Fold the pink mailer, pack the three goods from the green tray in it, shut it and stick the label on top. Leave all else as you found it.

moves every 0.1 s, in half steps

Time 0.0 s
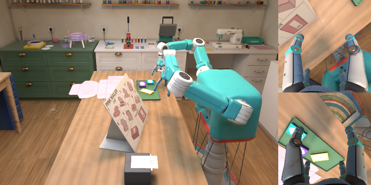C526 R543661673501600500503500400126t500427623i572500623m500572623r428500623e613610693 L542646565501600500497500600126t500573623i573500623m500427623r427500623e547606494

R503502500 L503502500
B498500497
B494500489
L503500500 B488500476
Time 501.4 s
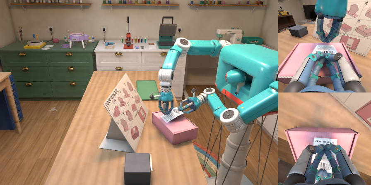C526 R537664529504599489535509593004t500491624i508500624m500509624r491500623e564589597 L559666536412527461453432556000t500506622i506500623m500495622r495500623e613650485

R521520499 L506518502
R513512500 L504512501
L502506501t500483488i464499463m499533468r533499470
hold
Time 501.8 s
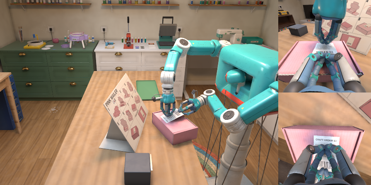C526 R539666529504599489535509593004t500491624i508500624m500509624r491500623e564590597 L559668536412527461453432556000t500506622i506500623m500495622r495500623e614651486

hold
R503508500
R503516500
R501522498e502506494
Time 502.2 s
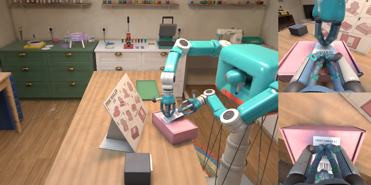C526 R539669529505599489535509593004t500491624i508500624m500509624r491500623e564591597 L559668536412527461453432556000t500506622i506500623m500495622r495500623e614651486

R500520500e502504494
R502516501
R503512500 Li464499462m499533468r533499470
R503510500 Li464499462m499533468r533499470
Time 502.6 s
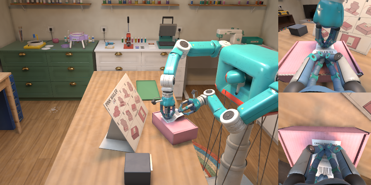C526 R539671529504599489535509593004t500491624i508500624m500509624r491500623e564592596 L559668536412527461453432556000t500506622i506500623m500495622r495500623e614651486

R503512500 Lt500483489i464499462m499533468r533499470
Li464499462m499533468r533499471
Lt500480486i462499456m499536462r536499465
Li462499457m499536463r535499466
Lt500482487i463499458m499535465r534499467
Rm500499500 Lt500485490i467499469m499530474r529499476
Lt500495497i487500492m500512493r511500493
Lt500501500i501500500m500499500r499500500
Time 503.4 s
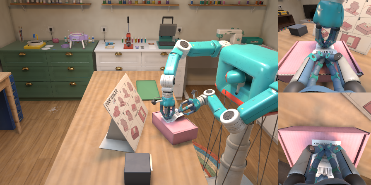C526 R539671529504599489535509593003t500491624i508500623m500508623r491500623e564592596 L559668536412527461453432556000t500506622i506500623m500494623r494500623e614651486

Lt500502500i502500500m500498500r498500500
Lt500503500i503500500m500497500r498500500
Lt500504499i503500499m500496499r497500499
Ri500500499 Lt500510500i509500499m500489500r492500499
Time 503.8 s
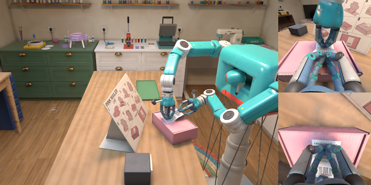C526 R539671529504599489535509593003t500491624i508500623m500508623r491500623e564592596 L559668536412527461453432557004t500510622i509500623m500492622r491500623e614651486

Li509500500m500487501r492500500
Rm500500499 Lt500505501i507500500m500486501
Li503500501m500489501r496500501
R502508501i500500501 Lm500492501r498500500
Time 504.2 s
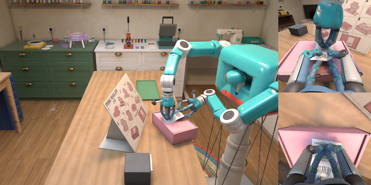C526 R539672528504599489535509593003t500491624i508500622m500508622r491500623e564592596 L559668536412527461453432556023t500517623i517500623m500481622r483500623e614651486

Ri500500501 Lr499500500
Rm500500501 Lm500497501
Lm500499501
Lm500500502
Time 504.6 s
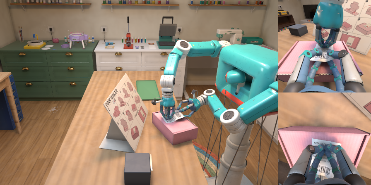C526 R539672528504599489535509593003t500491623i508500623m500508623r491500623e564592596 L559668536412527461453432556026t500517623i517500623m500478623r482500623e614651486

Ri501500501 Lm500501502
L503502500m500502501
L512502504m500503500
L519502508e512512507
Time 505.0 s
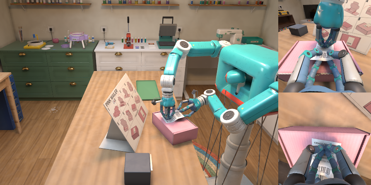C526 R539672528504599489535509593003t500491623i508500623m500508623r491500623e564592596 L560668536412527460453432556025t500517623i517500623m500479624r482500623e614651486

Ri501500501 L524502511m500503499e517518511
L526502513e516518512
L524500511e514516511
L523500510e514516511
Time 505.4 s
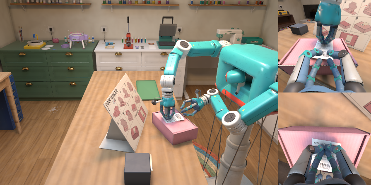C526 R539672528504599489535509593003t500491623i508500623m500508623r491500623e564592596 L565668538412527461453432557022t500517623i517500623m500482624r482500623e618655488

Rm500501501 L523500510e520520513
L521500512e524522514
L515500507e515514510
Le505504504
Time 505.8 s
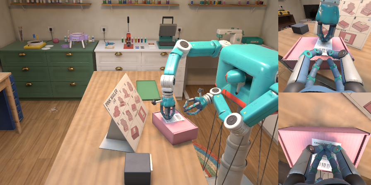C526 R539672528504599489535509593003t500491623i508500623m500508623r491500623e564592596 L569667540412527461453432556022t500517623i517500623m500482623r482500623e622659490

Ri502500502 L500502500
hold
hold
Ri502500501
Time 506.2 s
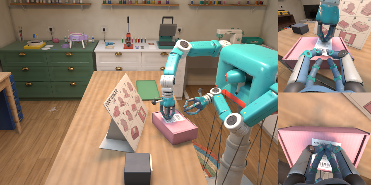C526 R539672528504599489535509593003t500491624i507500623m500508623r491500623e564592596 L569667540412527461453432556022t500517623i517500623m500482623r482500623e622659490

hold
Ri503500501 L498502499
hold
L500502500
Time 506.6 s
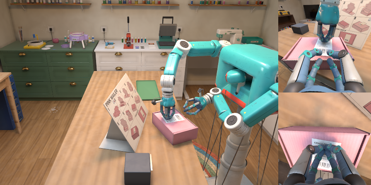C526 R539672528504599489535509593003t500491624i508500623m500508623r491500623e564592596 L569667540412527461453432557022t500517623i517500623m500482623r482500623e622659490

hold
hold
R506494502 L516490467501506498500t500508500i508500500m500492500r492500500e521520463
R512482504 L530476432501512496500t500517500i517500500m500484500r484500500e550540427
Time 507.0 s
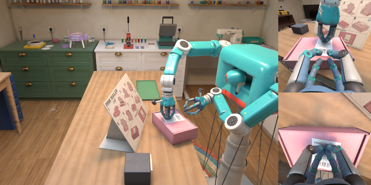C526 R540671529504599489535509593004t500491624i509500624m500509624r491500623e564592596 L570666538412528462454432557024t500518623i518500623m500481623r481500623e624661487

R523482506i501500500 L537474412501512496500t500521500i522500500m500479500r479500500e565540411
R533492510i499500499m500499499 L534480412500512497500t500516500i517500500e556520407
R533506513i498500499 L527488411500514497500
R530516511 L522494408501514496500
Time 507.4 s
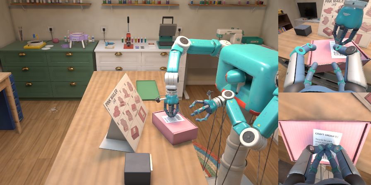C526 R545669531504599489535509593004t500491623i509500624m500509623r491500623e563587599 L577661519409531472458433561064t500539623i538500623m500462624r462500623e636666466

R519516505 L522498405501512496500
R509512502 L521496412502512497500
R502508501 L517498440501508498500
R500506500 L509500466501504498500
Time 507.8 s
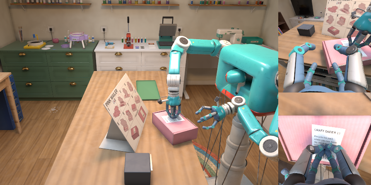C526 R548672531504599489535509593004t500491623i509500624m500509623r491500623e563587600 L581660502408534480461433564066t500540623i540500623m500460623r461500623e646659444

L505500478501504498500
R502504501 L505502481
R502506501 L506502479498502499500e520492481
L506502479498502499500e529500482
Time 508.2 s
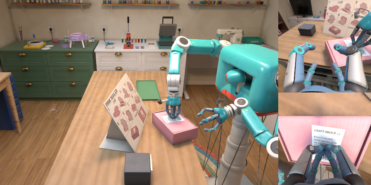C526 R547672531504599489535509593004t500491623i508500623m500509623r491500623e563588600 L582660497408535482462434565066t500540623i540500623m500460623r460500623e650657438

R502508501 L504502488501506498500e550522498
L502502497504508498500e599572545
L504502482500502500500e634594585
L505504474e598560567
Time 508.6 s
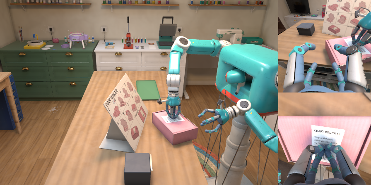C526 R547672531504599489535509593003t500491623i508500623m500508623r491500623e563588600 L583660494408536486464433565066t500540623i540500623m500460623r460500623e669669446

Le537518524
R502508501
L500502500
hold
hold
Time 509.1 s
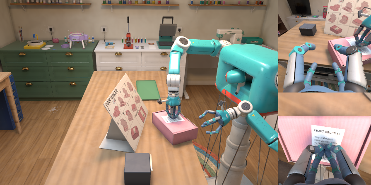C526 R547672531504599489535509593003t500491623i508500623m500508623r491500623e563588600 L583660492408535485464434566066t500540623i540500623m500460623r460500623e674671449

R506494502 L500502500
R513480506
R524478509498500499500
R536490513
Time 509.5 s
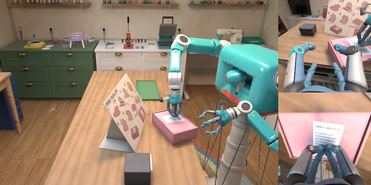C526 R550669532505599489535509593004t500491623i509500623m500509623r491500623e563585602 L583660492408535485464434566066t500540623i540500623m500460623r460500623e674671449

R537506514
R531514512
R519516508
R509512502
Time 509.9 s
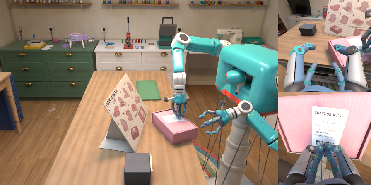C526 R556671535505599488535509593004t500491623i509500623m500509623r491500623e563583603 L583660492408535485464434566066t500540623i540500623m500460623r460500623e674671449

R503512500
R500510500
R502510501
R502510501
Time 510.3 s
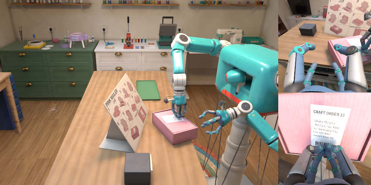C526 R556672535505599488535510593004t500491623i508500623m500508623r491500623e563584603 L583660492408535485464434566066t500540623i540500623m500460623r460500623e674671449

R503510500
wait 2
R497494498
R487480494
R470478489
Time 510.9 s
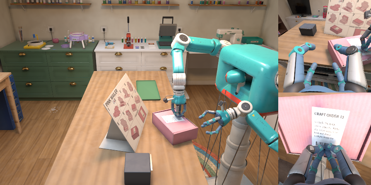C526 R555670534505599488535509593004t500491623i509500623m500509623r491500623e563583603 L583660492408535485464434566066t500540623i540500623m500460623r460500623e674671449

R464490487
R463506486
R466514486
R479518491
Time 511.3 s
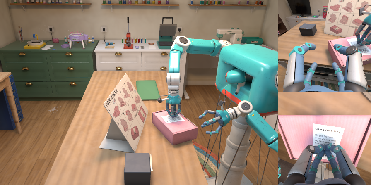C526 R548670531505599488535509593004t500491623i509500623m500509623r491500623e563588600 L583660492408535485464434566066t500540623i540500623m500460623r460500623e674671449

R494514498
R502514501
R502514501
hold
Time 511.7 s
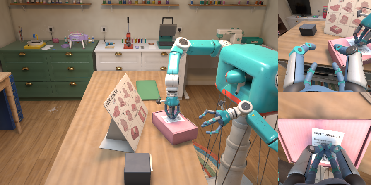C526 R546672531505599488535509593004t500491623i508500623m500508623r491500623e563589600 L583660492408535485464434566066t500540623i540500623m500460623r460500623e674671449

hold
R503466510t500496500i505500501m500505501r496500500
R505426527t500488500i515500500m500515500r488500500
R505420558t500480500i521500500m500521500r480500500
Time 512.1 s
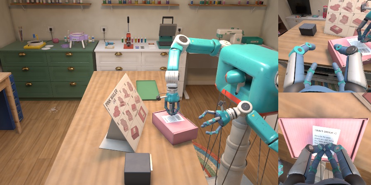C526 R546664533505599488535509593011t500488623i512500623m500512623r488500623e563584603 L583660492408535485464434566066t500540623i540500623m500460623r460500623e674671449

R511444590t500475500i526500500m500526500r474500500e499436588
R509456604t500479500i522500500m500521500r477500500
R508460606m500514500r485500500
R510462607
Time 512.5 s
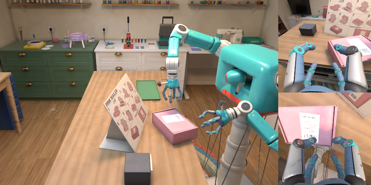C526 R548653554505599488535510593061t500462624i537500623m500537623r463500623e564572624 L583660492408535485464434566066t500540623i540500623m500460623r460500623e674671449

R510462607
R508460606i501500500
R509464599
R507480562
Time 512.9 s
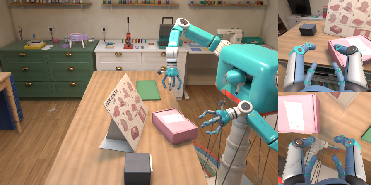C526 R550644577505599488535510593066t500460624i540500623m500539623r461500623e570566647 L583660492408535485464434566066t500540623i540500623m500460623r460500623e674671449

hold
hold
R500502497
hold
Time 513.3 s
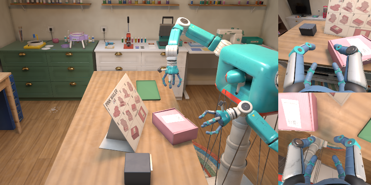C526 R550644579505599488535509593066t500460624i540500623m500539623r461500623e571566649 L583660492408535485464434566066t500540623i540500623m500460623r460500623e674671449

hold
L495504468512500501500e531500496
Re504490495 L491502437522500502500e560494489
L494500427525502504500e557476466
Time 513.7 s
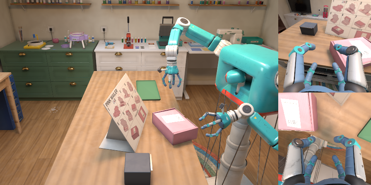C526 R550644579505599488535509593066t500460624i540500623m500539623r461500623e571565649 L582660487408536487464430562066t500540623i540500623m500460623r460500623e680671448

R503500500 L494500427525502504500e537450430
L491502427526502503500e524426412
L489500427526502503500e519412411
L490500426526502503500e521414425
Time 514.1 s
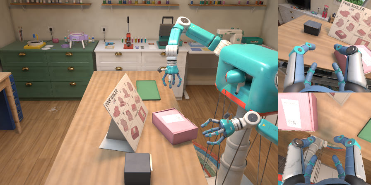C526 R550643579505599488535509593066t500460624i540500623m500539623r461500623e571565649 L579660470407535496467418546066t500540623i540500623m500460623r460500623e687656431

L491500431524500501500e522432449
L495500458516500500500e514462476
hold
hold
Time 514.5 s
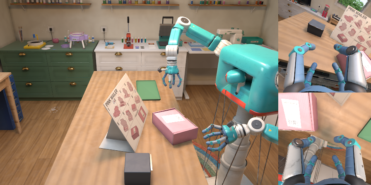C526 R550643579505599488535509593066t500460624i540500623m500539623r461500623e571565649 L578660461407536501467413536066t500540623i540500623m500460623r460500623e690647425

L502502501
hold
hold
hold
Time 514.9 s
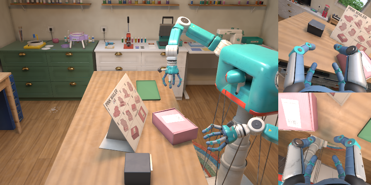C526 R550643579505599488535509593066t500460624i540500623m500539623r461500623e571565649 L578660461407536501467413536066t500540623i540500623m500460623r460500623e690647425

hold
hold
hold
hold
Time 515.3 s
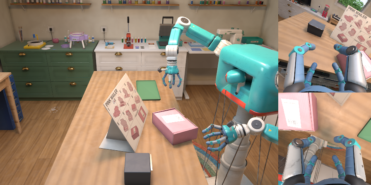C526 R550643579505599488535509593066t500460624i540500623m500539623r461500623e571565649 L578660461407536501467413536066t500540623i540500623m500460623r460500623e690647425

done
